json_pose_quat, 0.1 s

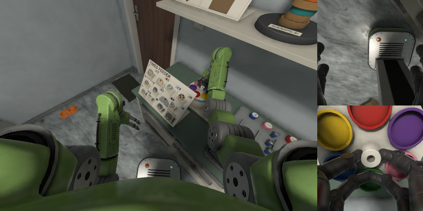R 658 -302 137, 2 0 -100, 70 71 2, 19, tips 19 -16 145, 18 19 146, -18 4 142, -18 -6 142. L 325 212 129, 0 0 -100, 0 -100 0, 126, tips 18 74 147, 18 -74 147, -18 -74 147, -18 74 147. Base. Camera 102 3 731, 53 3 -85, 6 -100 0
{"right": {"position": [0.658, -0.302, 0.137], "rotation": [0.010, 0.378, 0.926, 0.007], "gripper": 0.019, "thumb": [0.019, -0.016, 0.145], "index": [0.018, 0.019, 0.146], "middle": [-0.018, 0.004, 0.142], "ring": [-0.018, -0.006, 0.142]}, "left": {"position": [0.325, 0.212, 0.129], "rotation": [0.001, -1.000, 0.000, 0.001], "gripper": 0.126, "thumb": [0.018, 0.074, 0.147], "index": [0.018, -0.074, 0.147], "middle": [-0.018, -0.074, 0.147], "ring": [-0.018, 0.074, 0.147]}, "base": [0.000, 0.000, 0.000]}

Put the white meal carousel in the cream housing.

{"right": {"position": [0.658, -0.303, 0.133], "gripper": 0.004, "thumb": [0.018, 0.015, 0.128], "index": [0.018, -0.026, 0.117], "middle": [-0.018, -0.026, 0.120], "ring": [-0.018, 0.025, 0.120]}}
